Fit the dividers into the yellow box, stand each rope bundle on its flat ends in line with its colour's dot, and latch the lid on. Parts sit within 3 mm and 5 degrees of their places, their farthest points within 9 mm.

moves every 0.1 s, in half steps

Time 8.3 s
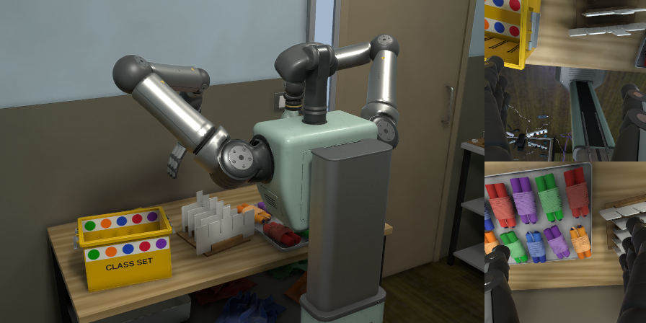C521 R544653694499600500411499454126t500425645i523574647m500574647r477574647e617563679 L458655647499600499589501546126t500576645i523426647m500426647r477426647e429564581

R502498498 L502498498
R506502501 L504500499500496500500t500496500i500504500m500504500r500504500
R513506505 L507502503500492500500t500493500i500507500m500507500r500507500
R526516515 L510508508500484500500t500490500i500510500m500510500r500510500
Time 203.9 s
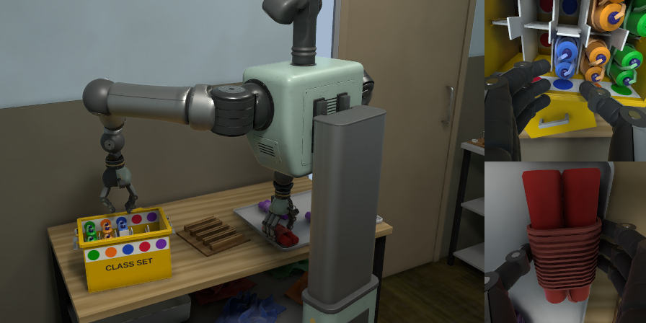C521 R534734686495600497418494442068t500457645i523544647m500543647r477542647e603629702 L397687642501600500406501467032t500525644i523475647m500475646r477476646e409578578

R494442499501496506500 L512438506500512500500
R483430496503492514500 L517428513500514500500
R468430493503488522500 L522426517500514502500
R454436494504486528500 L530428522500514502500
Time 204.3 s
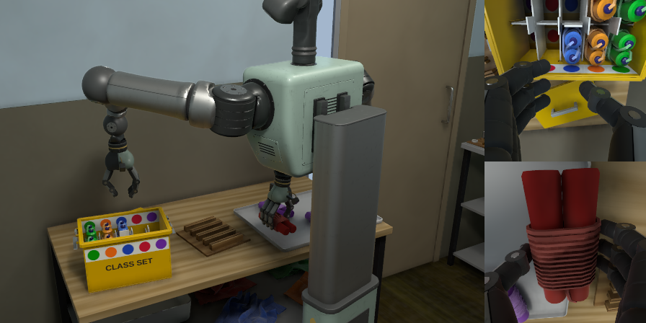C521 R530720685486599498423488438068t500456645i523543647m500542647r477541647e608623704 L400673645501600500403501476032t500525644i523475647m500475646r477475646e410570578

R441442495508484533500 L535430527500514500500
R437450494509482533500 L536436533500514500500
R435454492509482533500 L539440534500514500500e520464534
R433454493510484535500 L543442535500514500500
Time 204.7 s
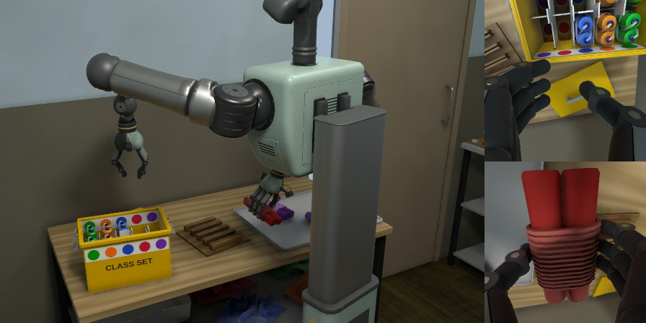C521 R515709684462593501436475427068t500456645i523543647m500542647r477541647e613620704 L408658652500600500401500487032t500525644i523475647m500475646r477475646e413562582

R434456490512484534500 L545446537500514500500
R432458491514484534500e503502497 L548450540500514500500e529468545
R430458491514486534500 L549452542500514500500e536458549
R428458492514486534500 L549454546500514500500e538462549
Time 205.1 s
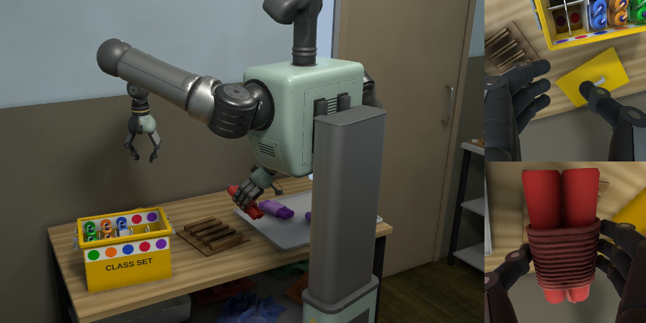C521 R500699683441580504452469418068t500456645i523543647m500542647r477541647e614621703 L417647661500600500400500497032t500525644i523475647m500475646r477475646e419553590

R428462490516486533500 L553458545500514500500e538474549
R428462490518488533500 L556464547500514500500e538482549
R430462489518488533500 L551470546500514500500
R426462490518488533500 L551478544500514500500
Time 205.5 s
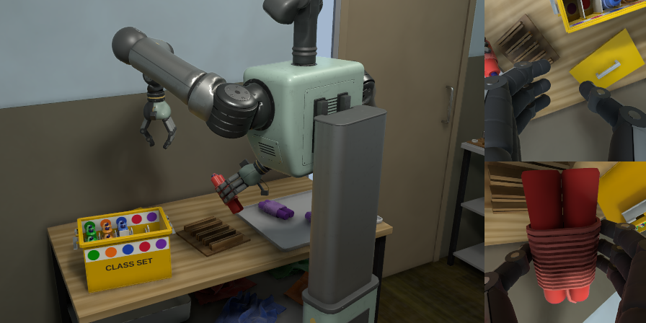C521 R486691682425565506466469411068t500456645i523543647m500542647r477541647e612626701 L427640671500600500400500507032t500525644i523475647m500475646r477475646e427548600

R426466490518490533500 L548486538500512500500
R426464490520492532500 L535494527500510500500
R426464490522492532500 L520500514
R424466489522494532500 L507500505502502500500
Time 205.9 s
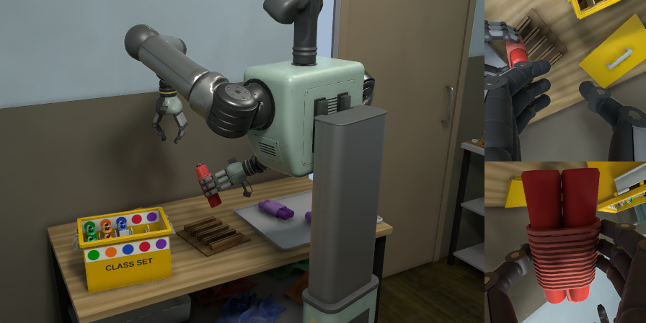C521 R469683681411545508480476405068t500456645i523543647m500542647r477541647e604635698 L436638679499600499401500515032t500525644i523475647m500475646r477475646e433548607

R424466489522494532500
R424466491522496532500
R424466491522498532500
R428470492521498530500
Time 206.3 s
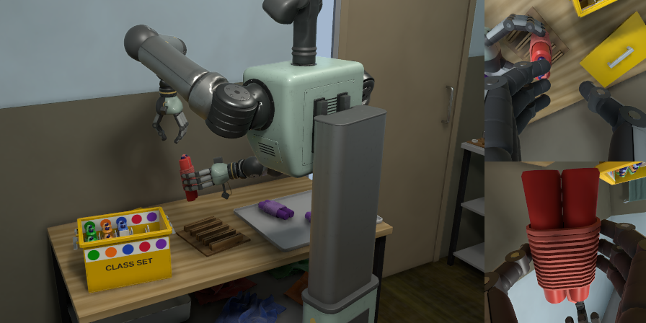C521 R450675679402517510488490401068t500456645i523543647m500542647r477541647e592644692 L436638679500600500401500515032t500525644i523475647m500475646r477475646e432548607

R435474494519498529500e434526480
R452480495515500521500
R470488494509500512500
R487494497503500505500
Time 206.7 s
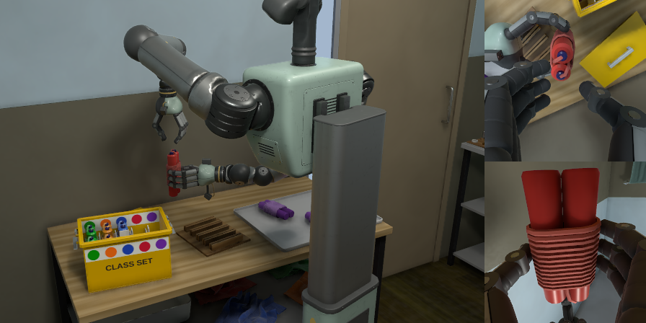C521 R439671679401501510490500401068t500456645i523543647m500542647r477541647e581648689 L436638679500600500401500515032t500525644i523475647m500475646r477475646e432548607

hold
hold
hold
L502500498t500503500i500499499m500498500r500498500
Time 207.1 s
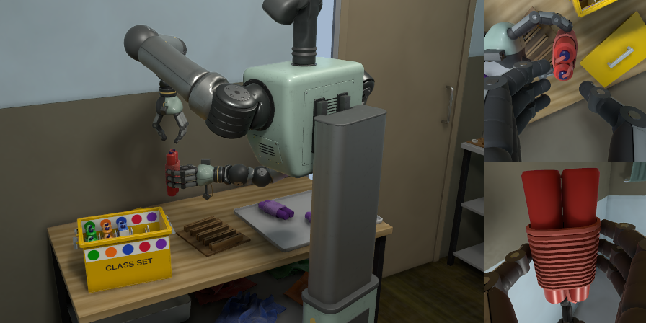C521 R438670679401500510490500401068t500456645i523543647m500542647r477541647e581648688 L436638679500600500401500515032t500525644i523475647m500475646r477475646e432548607

R502498498 L502504498498500500500t500506500i500495499m500495500r500494500
L503518497497500503500t500507500i500494500m500493500r500493500
L505534497493502504500m500495500r500495500
L504544499495502503500
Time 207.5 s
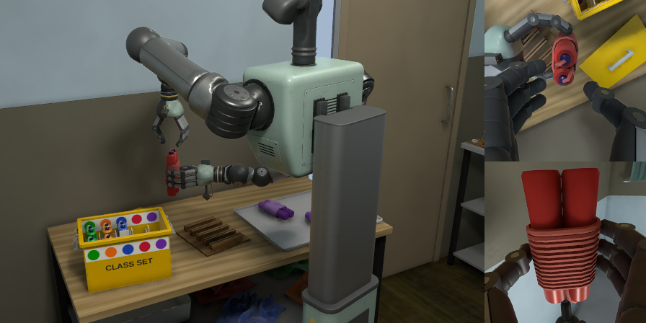C521 R438670678401500510490500401068t500456645i523543647m500542647r477541647e581648688 L437642679498600497401499516044t500531645i523470647m500470646r477469647e434550610

L502542500
L501538496i500499500
L501528494
L501514494500500500500
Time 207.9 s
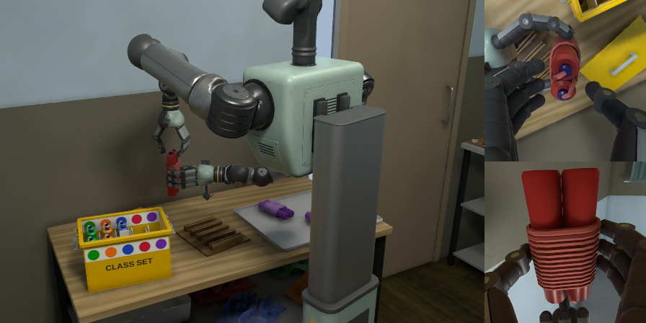C521 R438670679401500510490500401068t500456645i523543647m500542647r477541647e581648688 L437651679498600496401498516046t500533645i523469647m500469646r477469646e433555611

hold
hold
hold
L502502498t500497500i500504500m500503500r500503500
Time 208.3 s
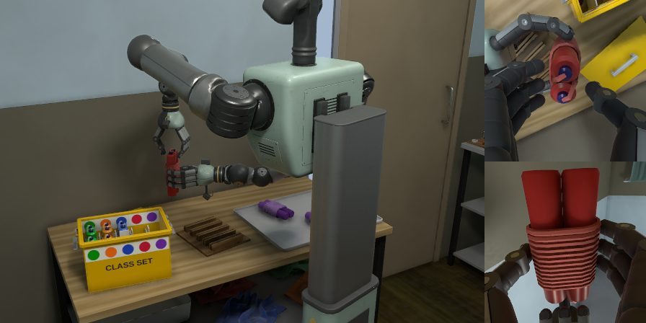C521 R438670679401500510490500401068t500456645i523543647m500542647r477541647e581648688 L437651679498600496401498516046t500533645i523469647m500469646r477469646e433555611

L500506498t500496500i500505500m500505500r500505500
Li500505500
L501502496t500496500i500505500m500505500r500505500
Lt500496500i500505500m500505500r500505500
